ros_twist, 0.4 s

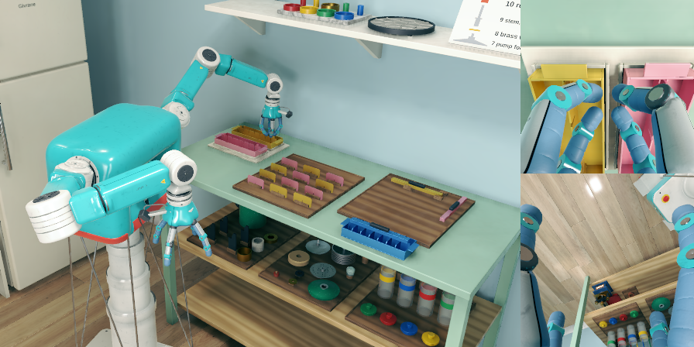R 391 -315 206, 0 0 -100, 0 100 0, 126, tips 0 -73 123, 72 0 123, 0 72 123, -72 0 123. L 248 726 90, -3 0 -100, 47 -89 -1, 17, tips 0 15 123, 15 0 123, 0 -15 123, -15 0 123. Base. Camera 989 -1382 1006, -31 84 -44, 93 36 2

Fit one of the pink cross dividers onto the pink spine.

right_twist: {linear: {x: 0.000, y: 0.000, z: 0.000}, angular: {x: 0.00, y: 0.00, z: 0.00}}
right_gripper: {position: 0.126}
right_thumb: {thumb_x: 0.000, thumb_y: 0.000, thumb_z: 0.000}
right_index: {index_x: 0.000, index_y: 0.000, index_z: 0.000}
right_middle: {middle_x: 0.000, middle_y: 0.000, middle_z: 0.000}
right_ring: {ring_x: 0.000, ring_y: 0.000, ring_z: 0.000}
left_twist: {linear: {x: 0.163, y: -0.176, z: -0.004}, angular: {x: 0.01, y: -0.03, z: -0.02}}
left_gripper: {position: 0.017}
left_thumb: {thumb_x: 0.000, thumb_y: 0.000, thumb_z: 0.000}
left_index: {index_x: 0.002, index_y: 0.000, index_z: 0.001}
left_middle: {middle_x: 0.000, middle_y: 0.000, middle_z: 0.000}
left_ring: {ring_x: 0.000, ring_y: 0.000, ring_z: 0.000}
cmd_vel: {linear: {x: 0.000, y: 0.000}, angular: {z: 0.000}}
